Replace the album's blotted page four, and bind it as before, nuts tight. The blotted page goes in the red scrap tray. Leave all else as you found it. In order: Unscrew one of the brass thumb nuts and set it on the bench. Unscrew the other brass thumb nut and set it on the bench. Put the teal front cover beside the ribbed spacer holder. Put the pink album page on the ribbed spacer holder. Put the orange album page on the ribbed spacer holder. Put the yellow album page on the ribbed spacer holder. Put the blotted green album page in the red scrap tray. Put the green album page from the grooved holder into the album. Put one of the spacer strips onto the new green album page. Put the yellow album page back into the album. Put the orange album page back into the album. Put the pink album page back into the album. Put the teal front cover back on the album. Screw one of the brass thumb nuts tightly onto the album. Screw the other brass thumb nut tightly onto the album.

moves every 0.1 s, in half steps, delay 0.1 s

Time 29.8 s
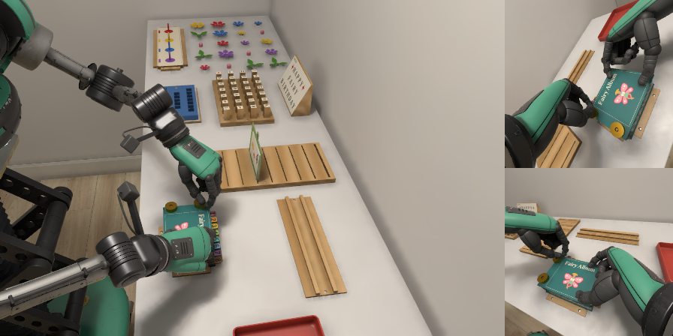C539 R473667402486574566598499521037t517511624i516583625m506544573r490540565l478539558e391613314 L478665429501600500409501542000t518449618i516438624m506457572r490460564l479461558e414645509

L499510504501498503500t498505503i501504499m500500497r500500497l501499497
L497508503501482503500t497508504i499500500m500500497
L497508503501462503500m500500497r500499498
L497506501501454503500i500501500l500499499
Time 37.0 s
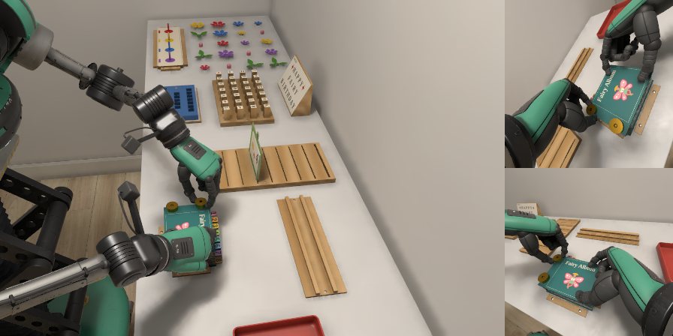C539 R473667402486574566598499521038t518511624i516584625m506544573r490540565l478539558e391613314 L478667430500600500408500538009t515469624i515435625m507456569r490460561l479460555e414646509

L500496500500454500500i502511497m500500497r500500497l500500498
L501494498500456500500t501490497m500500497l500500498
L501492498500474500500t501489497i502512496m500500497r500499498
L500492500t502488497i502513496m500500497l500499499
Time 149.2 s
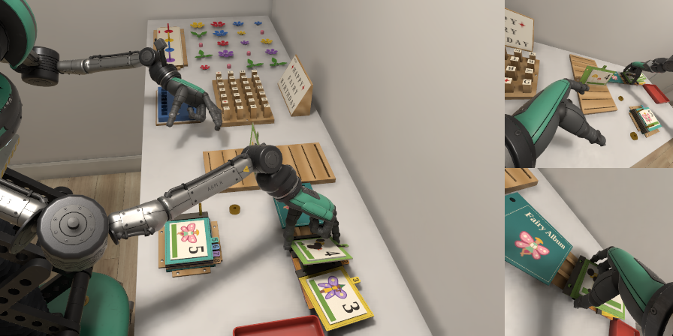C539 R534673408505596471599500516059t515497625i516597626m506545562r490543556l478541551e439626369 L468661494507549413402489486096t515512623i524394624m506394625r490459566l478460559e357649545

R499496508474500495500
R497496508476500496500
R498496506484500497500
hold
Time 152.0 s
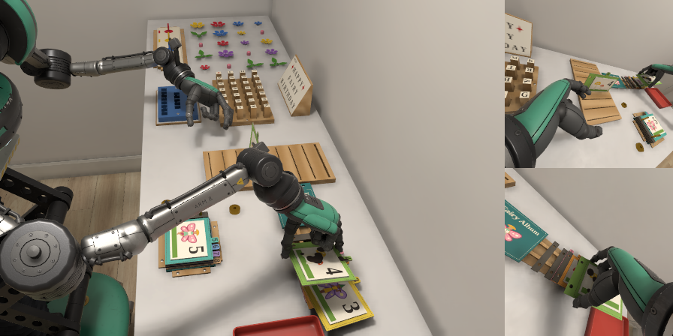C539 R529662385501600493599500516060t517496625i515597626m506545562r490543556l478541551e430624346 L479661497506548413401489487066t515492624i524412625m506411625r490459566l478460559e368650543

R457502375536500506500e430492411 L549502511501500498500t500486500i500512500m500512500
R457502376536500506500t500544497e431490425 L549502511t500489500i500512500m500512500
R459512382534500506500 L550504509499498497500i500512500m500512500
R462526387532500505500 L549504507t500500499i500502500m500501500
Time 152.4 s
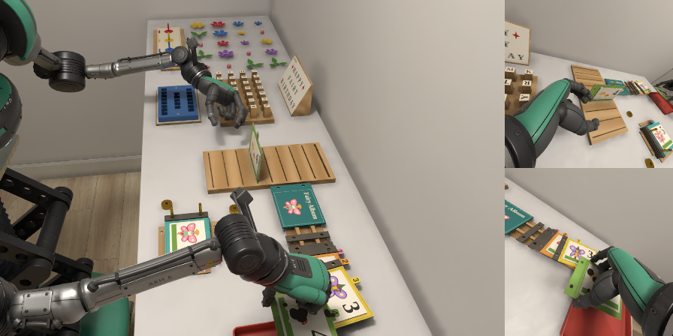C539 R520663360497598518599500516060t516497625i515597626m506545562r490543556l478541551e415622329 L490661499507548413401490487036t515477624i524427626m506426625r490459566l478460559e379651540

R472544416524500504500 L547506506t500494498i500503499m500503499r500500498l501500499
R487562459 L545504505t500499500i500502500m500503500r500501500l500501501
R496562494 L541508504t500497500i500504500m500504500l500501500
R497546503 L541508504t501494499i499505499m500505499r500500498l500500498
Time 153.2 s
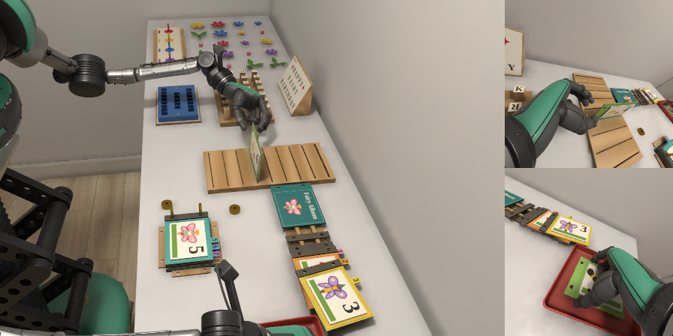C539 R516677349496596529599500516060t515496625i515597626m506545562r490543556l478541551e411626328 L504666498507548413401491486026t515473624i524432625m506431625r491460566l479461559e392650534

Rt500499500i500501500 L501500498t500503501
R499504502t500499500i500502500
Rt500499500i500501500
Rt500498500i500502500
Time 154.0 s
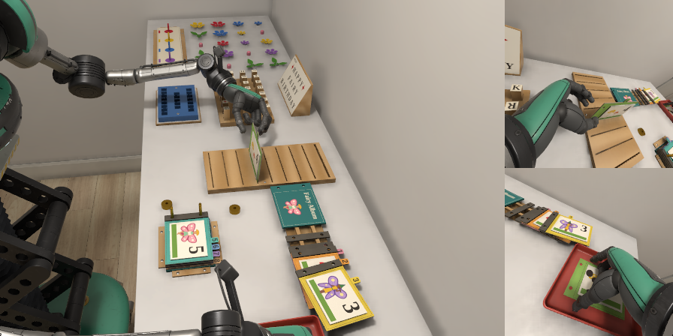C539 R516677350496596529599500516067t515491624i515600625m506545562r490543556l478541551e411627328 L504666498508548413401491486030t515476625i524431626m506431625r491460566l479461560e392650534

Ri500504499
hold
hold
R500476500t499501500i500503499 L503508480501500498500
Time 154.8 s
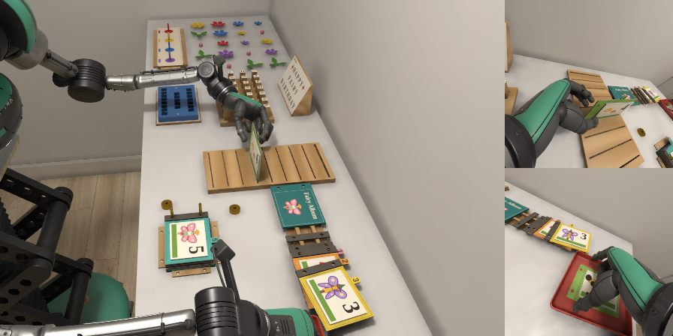C539 R513665354496596526599500515071t515489623i515606624m506544567r490541559l479540554e408622324 L505669491508549413401492486029t515475625i524431626m506431625r491460566l479461560e392652531

R444448567490500499500m500500506l500500502 Lt500494500i500506500m500505500
R440458572489498500500m500499505r500499505l500500502 Lt500495500i500506500m500505500
R438466573489500500500m500499504r500500502 Lt500495500i500506500m500505500
R437476575489500500500r500500502e486476486 Lt500495500i500506500m500505500
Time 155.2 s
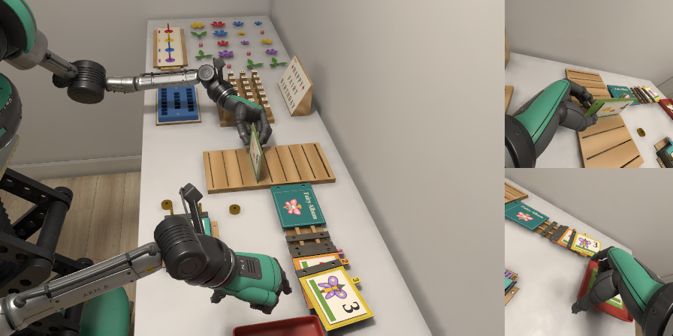C539 R500656369497598518599500515071t516488623i515605624m506544573r490540565l478539557e402616318 L505670490508548413401492486015t515468625i524439626m506438625r491460566l479461560e392653530

R437484577488500498500l501500502 L498498499t500495500i500506500m500505500
R436490579488500498500 Lt500495500i500506500m500505500
R436492579489500500500 Lt500495500i499507500m500505500
R436492579489500500500l500500501 Lt500498500m500505500
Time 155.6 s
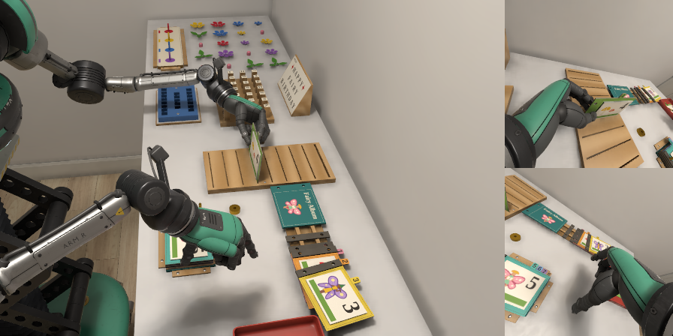C539 R486654385499600509599500515071t516488623i515605624m506544574r490540566l479539559e401614318 L505670490508549413401492486003t515463625i524446626m506444626r491460566l479461560e392653531

R437492577487500500500 Lt500500499m500505500
R444494567489500500500 Lt501490497i499506498m500503498r500500499l500500499
R455496554492500499500 Lt503474489i497512494m499508494r500500497l500500498
R474498531 Lt505462481i495518491m499514491l501500497
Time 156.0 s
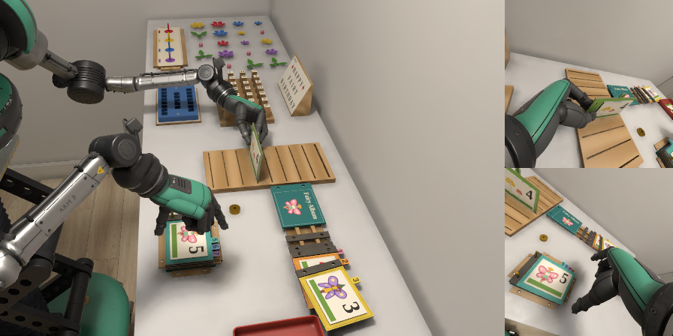C539 R474653399500600501599500514071t516488623i515605624m506544574r490540566l479539559e407620322 L505670490508549413401492486000t515462624i524449626m506449624r491460565l479461559e392653531

Lt505461478i494520490m499514491r500500497
L502488501i494520490r500500497l501499497
L504478501
L503470503t505463479i494521489r499500497l500500498
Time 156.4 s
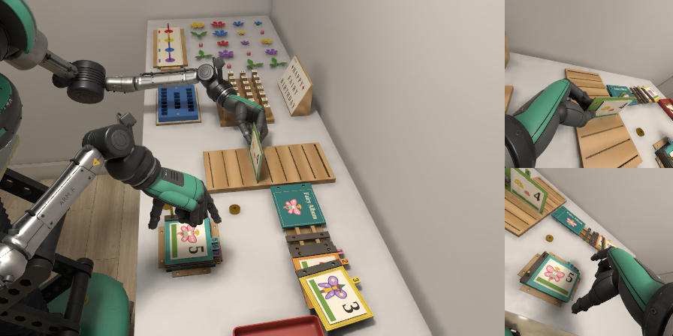C539 R473653400500600501599500514071t516488623i515605624m506544574r490540566l479539559e407621323 L505668490508549413401492486000t515460624i524449626m505450623r491460562l479460555e393652531

L502470507r499500497l500500498
R499498502 L501470503
L502472501r500499497l500499498
L503484499
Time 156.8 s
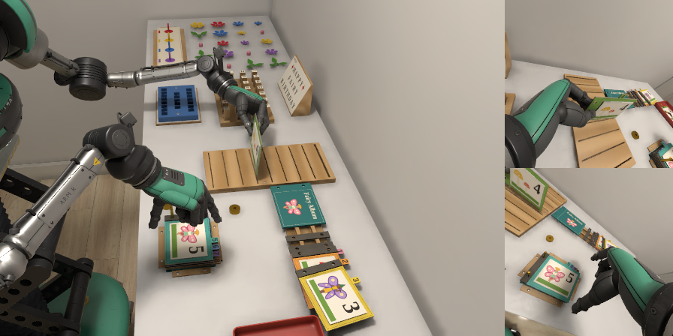C539 R473652401500600501599500514071t516488623i515605624m506544574r490540566l479539559e408621323 L506661491509548413401493486000t515460624i523449626m505449623r490460559l479460553e393651532

L500496500
Lr500499499l500499498
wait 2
Lr500499499
hold
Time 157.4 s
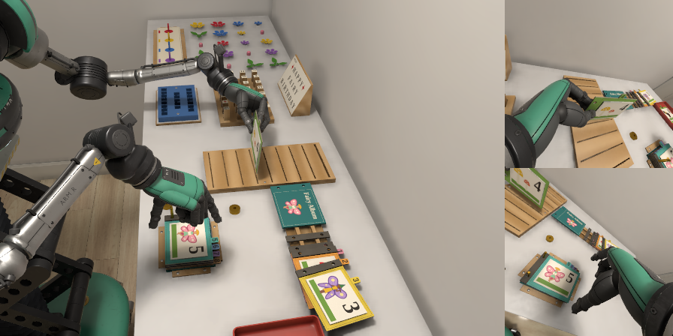C539 R473652400500600501599500514071t516488623i515605624m506544574r490540566l479539559e408621323 L506661490508548413401492486000t515460624i523449626m505449623r490458556l478458551e394651532

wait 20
Lt504464479i494522488m499513492r499499500
hold
hold
hold
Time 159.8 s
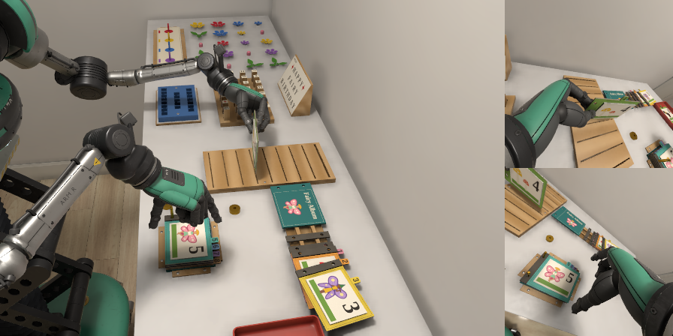C539 R473652400500600501599500514071t516488623i515605624m506544574r490540566l479539559e408621323 L506661491508548413401492486000t515460624i523450625m508448624r490457556l478458551e394651532

hold
Lt505464480i494520489
hold
hold
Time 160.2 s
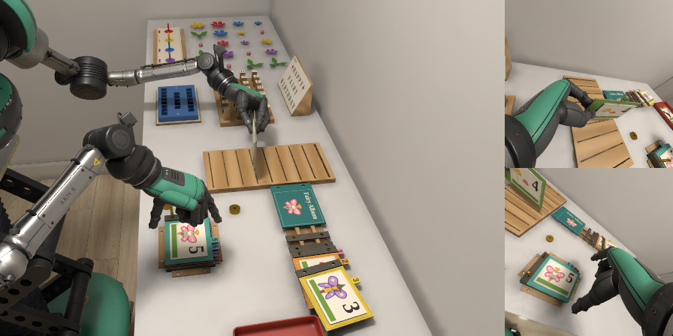C539 R473652400500600501599500514071t516488623i515605624m506544574r490540566l479539559e408621323 L506661491508548413401492486000t515460624i524450625m508448624r489457556l478458551e394651532

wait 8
Lt506464480m496515492
hold
hold
hold
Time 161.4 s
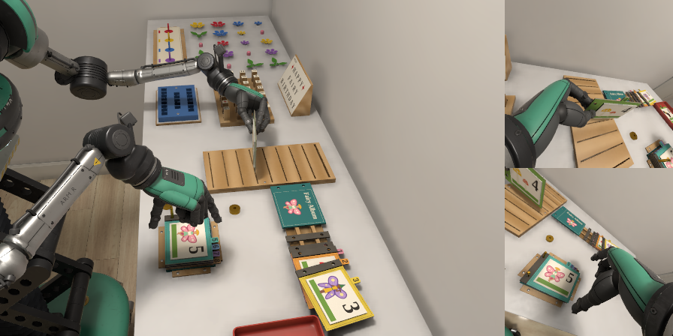C539 R473652400500600501599500514071t516488623i515605624m506544574r490540566l479539559e408621323 L506661491508548413401492486000t515460624i524450625m508448624r489457556l478458551e394651532

hold
Li494520490m497516491
hold
hold
hold
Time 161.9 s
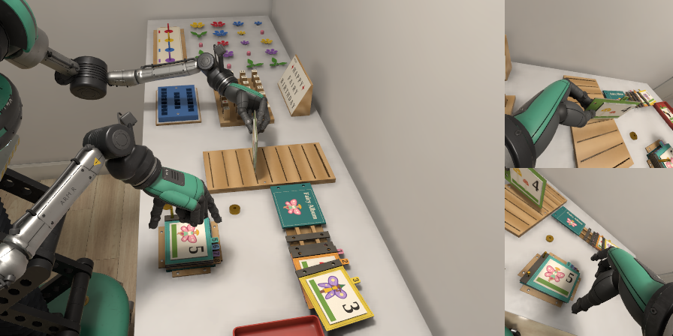C539 R473652400500600501599500514071t516488623i515605624m506544574r490540566l479539559e408621323 L506661490508548413401492486000t515460624i523450626m507448624r489457556l478458551e394651532

hold
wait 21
L490490481500498523500
L479482463498496546500
L477478458498494554500
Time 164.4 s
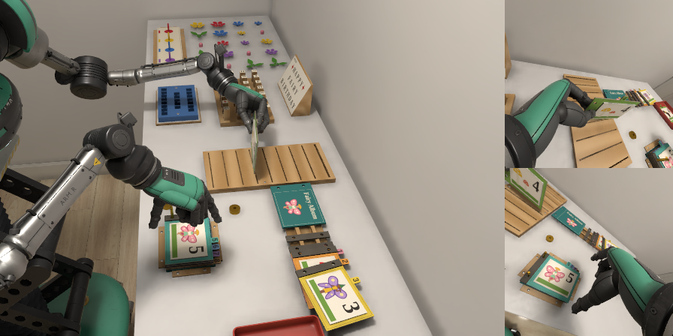C539 R473652401500600501599500514071t516488623i515605624m506544574r490540566l479539559e408621323 L504660488504549413403481485000t515460624i523450626m506448624r489457556l478458551e396648534

L476484460498494554500
L477488458497496556500
L476492453495500556500
L476496453495502556500
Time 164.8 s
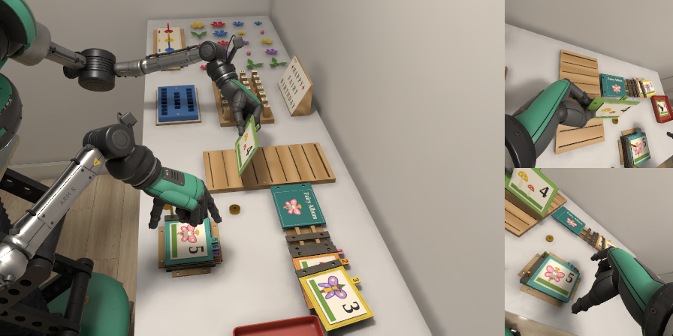C539 R473652400500600501599500514071t516488623i515605624m506544574r490540566l479539559e408621323 L498657479488544411419444482000t515460624i523450626m506448624r489457556l478458551e404644532

L477498451493502555500
L476500449493500555500
L472502448493500555500t507465481i494521489m498516490
L466504439494502553500
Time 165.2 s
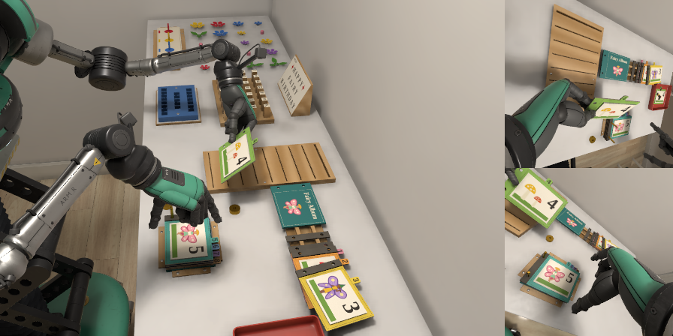C539 R473652400500600501599500514071t516488623i515605624m506544574r490540566l479539559e408621323 L493656468473531409449415486000t515460624i523450626m506448624r489457556l478458551e412640525

L461506431495502551500e523494464
L454508426497500545500
L450512425499500538500
L450512425498500535500
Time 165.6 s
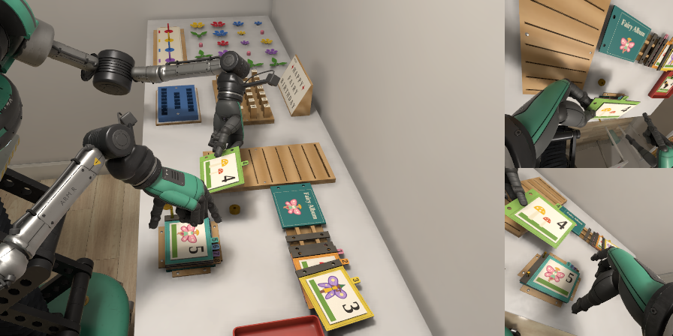C539 R473652400500600501599500514071t516488623i515605624m506544574r490540566l479539559e408621323 L484658452464516408483402490000t515460624i524450626m507448624r489457556l478458551e415641517

L452512426498500531500
L461514431499500521500
L466516439500502513500e496510482
L475516451e498502495
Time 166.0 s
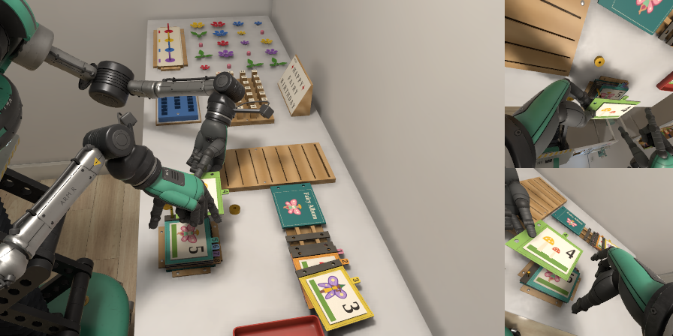C539 R473653400500600501599500514071t516488623i515605624m506544574r490540566l479539559e408621323 L474661437462508408502400491000t515460624i524450626m507448624r489457556l478458551e414645511

L480514461e497504497
L488508479e497504497
L496502492
hold
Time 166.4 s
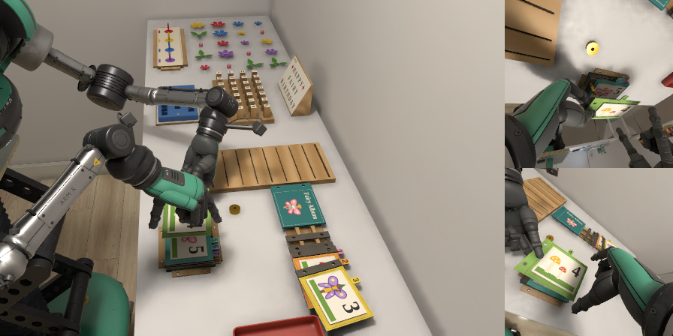C539 R473652400500600501599500514071t516488623i515605624m506544574r490540566l479539559e408621323 L471663430462507408503400491000t515460624i524450626m507448624r489457556l478458551e414645510

hold
hold
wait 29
L494504494504494501500
L492508487506492500500m498517489
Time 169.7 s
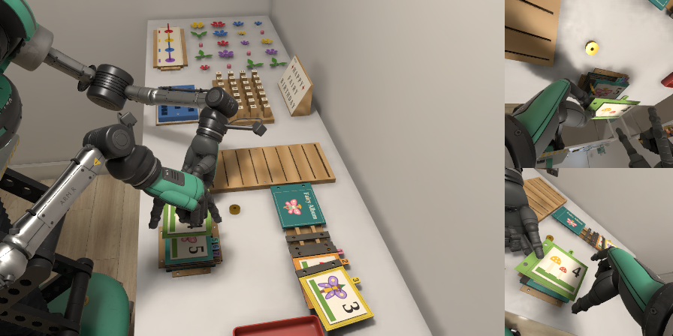C539 R473652400500600501599500514071t516488623i515605624m506544574r490540566l479539559e408621323 L471663430462508408503401491000t515460624i524450626m507448624r489457556l478458551e414645510

L491510488506492500500
L494510492504494499500
L497514497504498501500
L498514499m499516490
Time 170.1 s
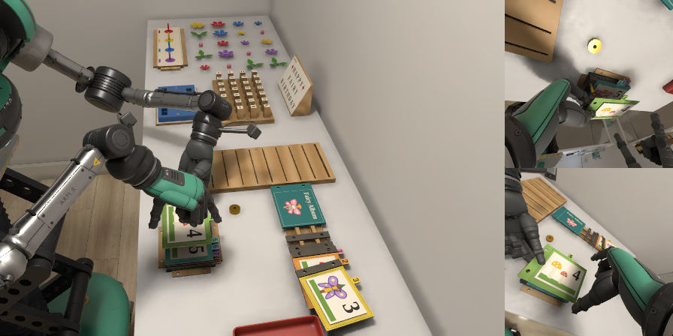C539 R473652400500600501599500514071t516488623i515605624m506544574r490540566l479539559e408621323 L469666427467512406504401486000t515460624i524450626m506449624r489457556l478458551e412647511

L500508500500500500500
hold
hold
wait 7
L500502500501498498500
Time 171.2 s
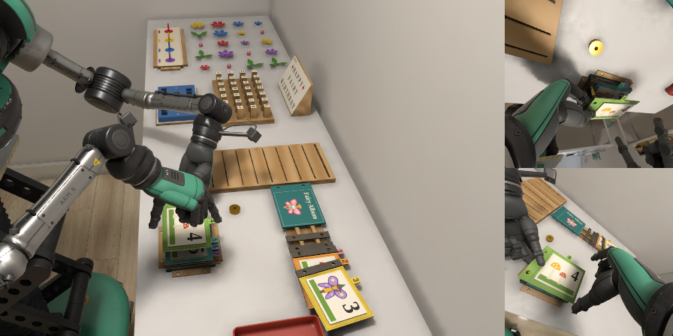C539 R473652400500600501599500514071t516488623i515605624m506544574r490540566l479539559e408621323 L470667427467512406504401486000t515460624i524450626m506448624r489457556l478458551e412647510

L503504499
L503506499501498498500
L500506500
L497508501503500499500
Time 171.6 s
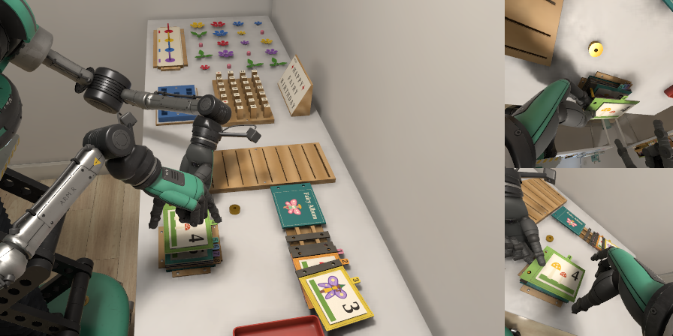C539 R473652400500600501599500514071t516488623i515605624m506544574r490540566l479539559e408621323 L470669427468512406503401486000t515460624i524450626m506448624r489457556l478458551e412648511

L500508500
L500504500502500501500
L500502500
hold
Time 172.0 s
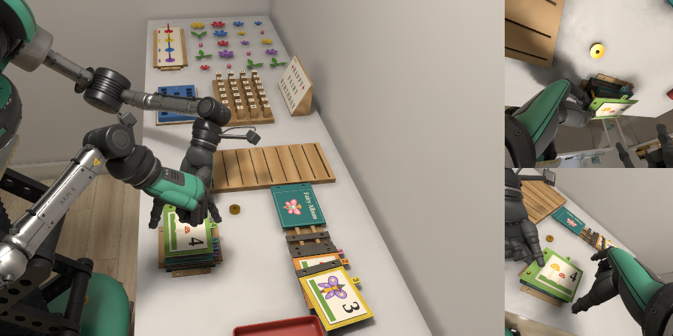C539 R473652400500600501599500514071t516488623i515605624m506544574r490540566l479539559e408621323 L470670427468514406503401484000t515460624i524450626m506449624r489457556l478458551e412648510

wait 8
L500502500503500499500
L499504502503498497500
L497504501t506465481i493521488m499515491
L498504499502500501500
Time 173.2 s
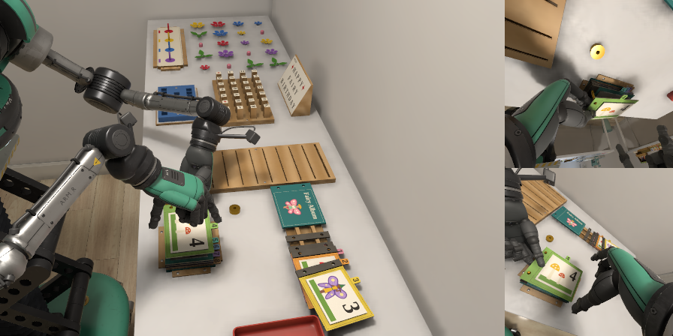C539 R473652400500600501599500514071t516488623i515605624m506544574r490540566l479539559e408621323 L470670428469516406502401483000t515460624i524450625m506449623r489457556l478458551e411648511

L499504497
L501506498502500501500
hold
L501506498502500501500
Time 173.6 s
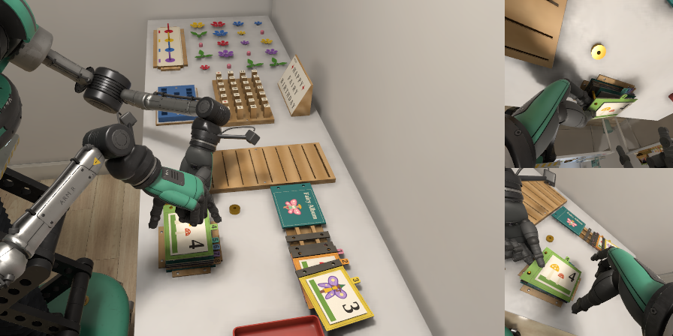C539 R473652401500600501599500514071t516488623i515605624m506544574r490540566l479539559e408621323 L470671428469517406503402482000t516461624i524450625m506450623r489457556l478458551e412647511

L500508500504500501500
L500508500m499512492
L500510500503500499500
L499510497
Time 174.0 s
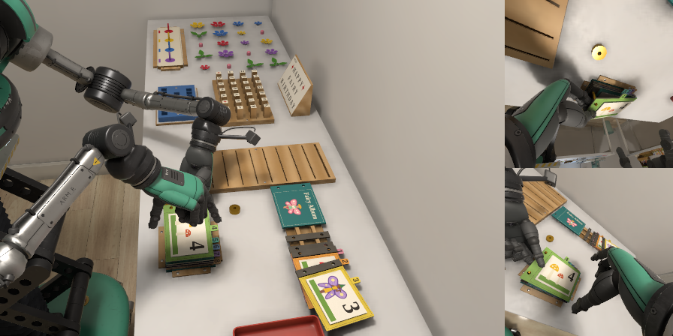C539 R473652400500600501599500514071t516488623i515605624m506544574r490540566l479539559e408621323 L470671428469519407503402480000t515461624i524451625m505451623r489457556l478458551e412647510

L499510497502500501500
L499508497i493520489m500511493
hold
hold
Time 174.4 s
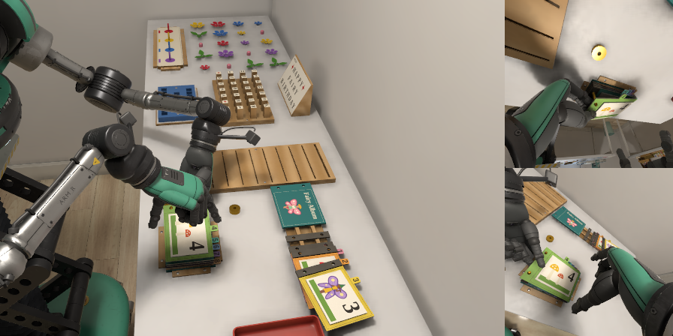C539 R473652401500600501599500514071t516488623i515605624m506544574r490540566l479539559e408621323 L470671428469519407502402479000t515461624i524451625m505451623r489457556l478458551e413647510

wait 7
L498504499494500500500t505463480m500510494
L498500499487498500500
hold
L501502498496500499500
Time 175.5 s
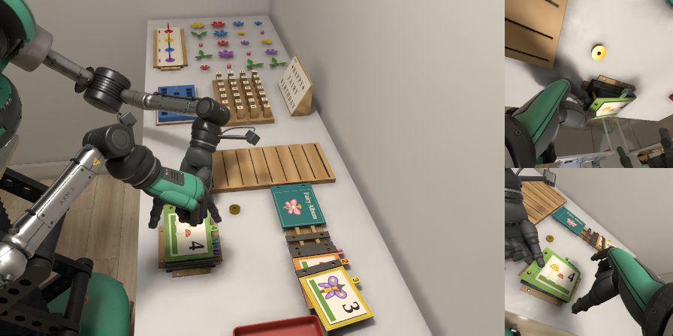C539 R473652401500600501599500514071t516488623i515605624m506544574r490540566l479539559e408621323 L470671428469515406503401483000t516461624i524450625m507451623r489457556l478458551e411648511

L499504497
hold
L499504496
L500506494
L501506496
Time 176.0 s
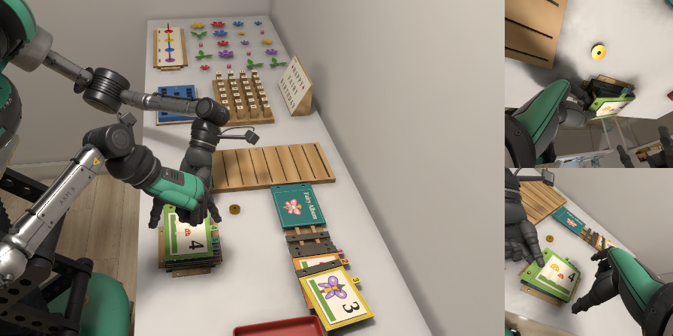C539 R473652401500600501599500514071t516488623i515605624m506544574r490540566l479539559e408621323 L470671428469515406502401484000t516461624i524450625m507451623r489457556l478458551e411648511

hold
L501506498
L501508498
L499508497
hold
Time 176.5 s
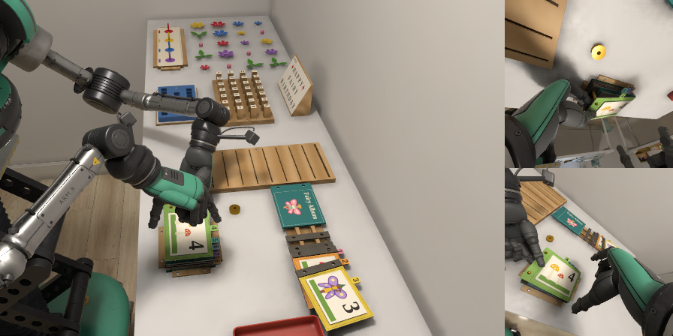C539 R473652401500600501599500514071t516488623i515605624m506544574r490540566l479539559e407621323 L470671428469515406502401484000t516461624i524450625m507451623r489457556l478458551e411648511

L499510496499500502500
hold
L499510496500500500500
hold
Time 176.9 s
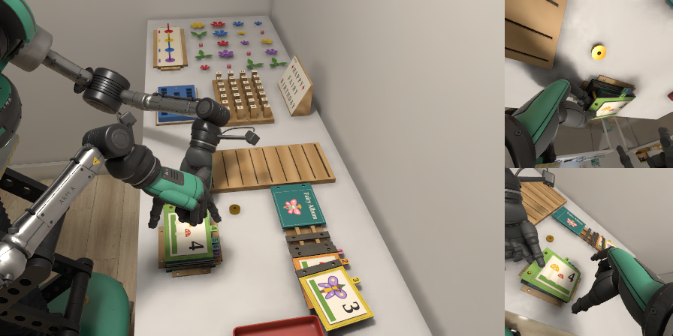C539 R473652401500600501599500514071t516488623i515605624m506544574r490540566l479539559e408621323 L470671428469515406502401483000t516462624i524451625m507452623r489457556l478458551e411648511

hold
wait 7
L499504496t502474489i496513494m498506496
L499500496t500494498i499503499m499501499
L499498497t500501500i499499500m500499500
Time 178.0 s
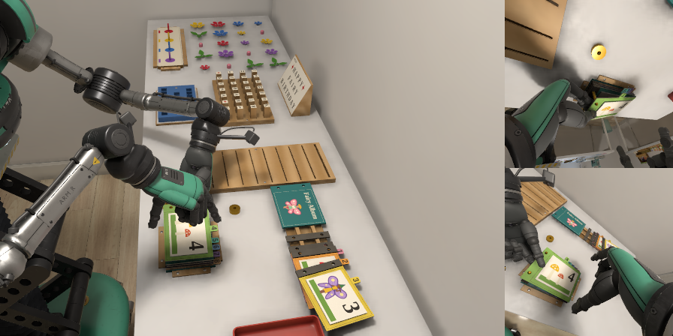C539 R473652401500600501599500514071t516488623i515605624m506544574r490540566l479539559e408621323 L470671428469516406502401483000t516462625i527451625m507451623r489457556l478458551e412648511

L499498497t500501500i498498500m501499500
L499496497t500501500i499498500m501498500
Lt500501500i500497500m501497500
L501498503t500505499i499490500m501490500r500501502l500501501
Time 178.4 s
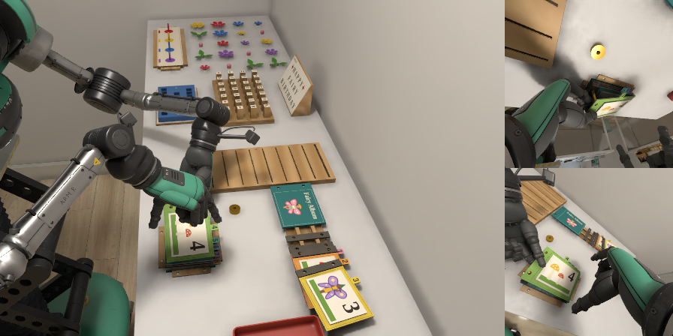C539 R473652400500600501599500514071t516488623i515605624m506544574r490540566l479539559e408621323 L470670427469515406502401483001t516465625i525449625m508450623r489457556l478458551e412648511

L502498507t500506499m500487501r500502504l501502505
L502500511t499503499m500486502r500501503l500501504
L504502514t499500500m499487504r500501506l501502504
L505504515t499498500m499488504l501501504
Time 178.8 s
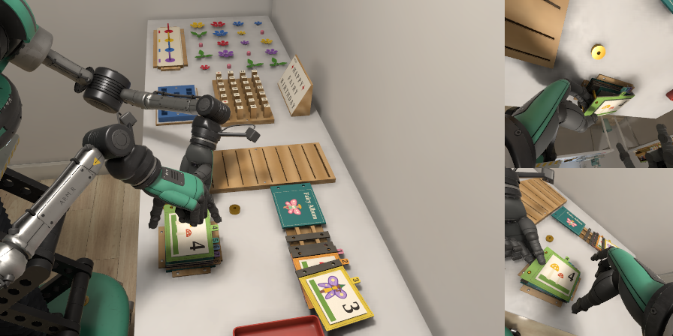C539 R473652400500600501599500514071t516488623i515605624m506544574r490540566l479539559e407621323 L470670429469515406502401484014t515470624i524440625m507441622r490459560l478460555e411648512

L505502515i500498501m498496503r500501505l501501504
L507502517m499501501r500500502
L508500524m500505500r500500502
L510498531m501505499l500500501
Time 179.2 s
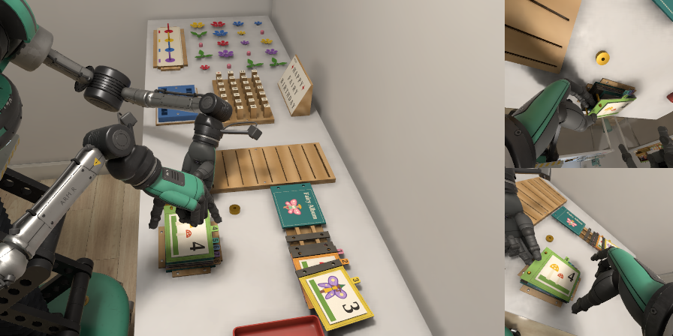C539 R473652400500600501599500514071t516488623i515605624m506544574r490540566l479539559e408621323 L471670432469515406502401484017t515468624i524438626m506433626r490460565l479461559e411647513

L510498531
L508500520
L502500507
hold
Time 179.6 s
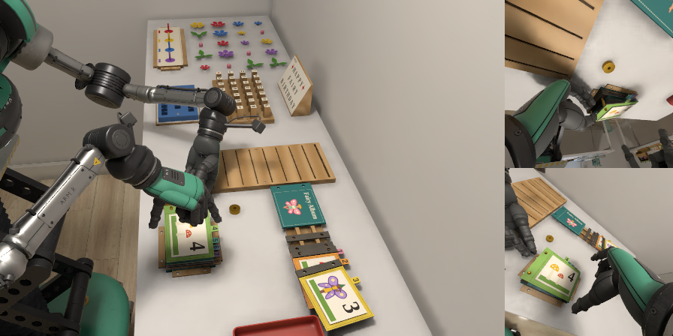C539 R473652401500600501599500514071t516488623i515605624m506544574r490540566l479539559e408621323 L473670438469515406502401484015t515468624i524438626m506438625r490460566l478461560e411646515

hold
hold
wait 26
R507504524498498499500 L505480527t500504501i500496500m500496500
R515506548499498497500 L508462554499500497500t500510501i500491500m500490500
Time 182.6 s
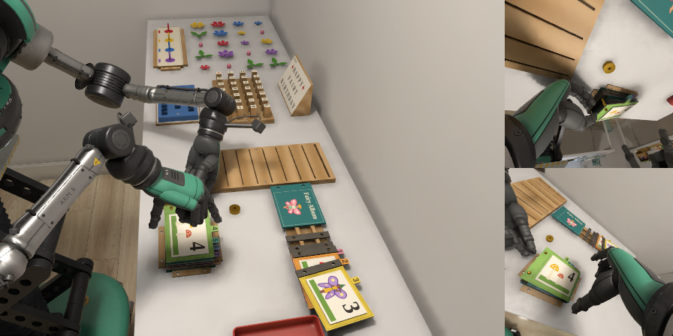C539 R473653401500600501599500514071t516488623i515605624m506544574r490540566l479539559e409622325 L473670438469515406502401484015t515468624i524438626m507438625r490459566l478461560e411646516

R521508560 L504458565500504483500t500509500m500491500
R520508562499500496500 L498460559501508466500
R518508562499498496500 L492470542502512452500
R519508560499498496500 L485480524503514444500
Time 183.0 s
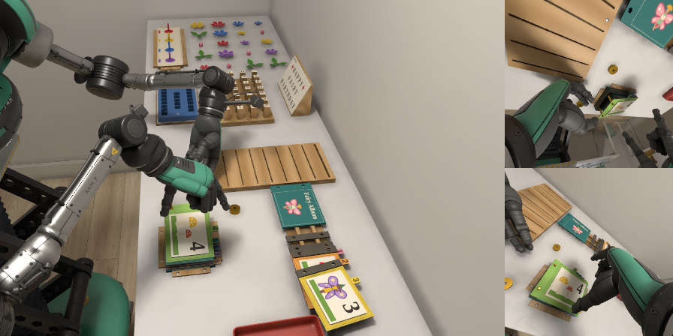C539 R478655414502600500599498515071t516488623i515605624m506544574r490540566l479539559e419629336 L474661451469521407485403483033t515477624i524429626m507429625r490459566l478461560e407645526

R519508560499498496500 L481486517502516439500e454504552
R520510558 L480490514501516437500
R515522548501500496500 L480494514501516437500
R509534533 L480494514501514439500
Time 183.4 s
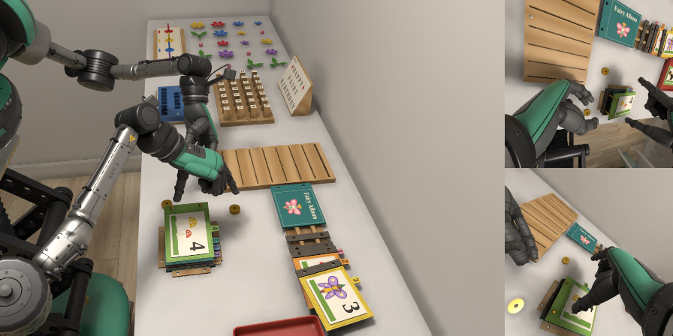C539 R482657426504600500599496517071t516488623i515605624m506544574r490540566l479539559e425634346 L470659455471538412441420485033t515477624i524429626m507429625r490459566l478461560e396646536

R504536514 L478498514501514439500
R501530504e494504498 L478502514503514437500
R500518500 L480506514503514437500
R499508502 L480510514501516439500
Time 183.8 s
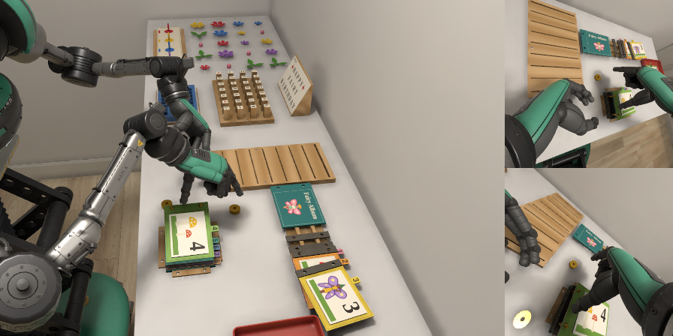C539 R483664429505600500599495516071t516488623i515605624m506544574r490540566l479539559e424635348 L466660458482551416410456492033t515477624i524429626m507429625r490459566l478461560e381647544

R497504501 L480512514501516439500
R496500499500498500500 L480512514502512441500
R498500495 L487508508500506464500
R502500494 L495502502500502487500
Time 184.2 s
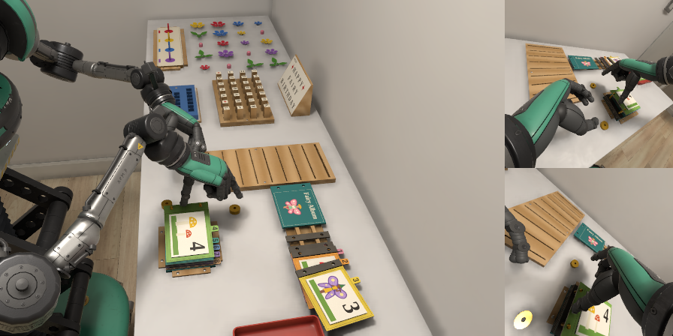C539 R482665429505600500598495517071t516488623i515605624m506544574r490540566l479539559e424635347 L462663461497558418400498503033t515477624i524429626m507429625r490459566l478461560e369646548

R505502498
R506502502
R500502506
R496500505
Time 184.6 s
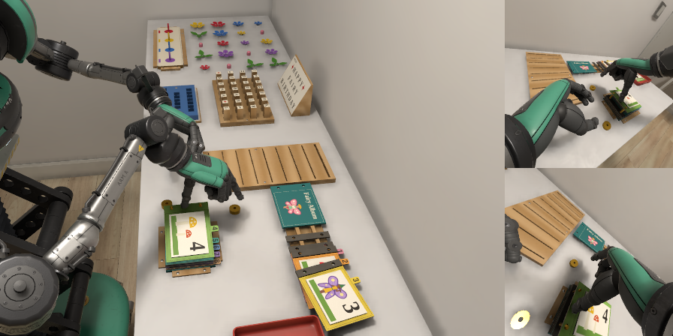C539 R483665429505600500598495517071t516488623i515605624m506544574r490540566l479539559e424636347 L462663461498558419400500503033t515477624i524429626m507429625r490459566l478461560e368645548

R496500501
R495502496
R498502495
R501502496
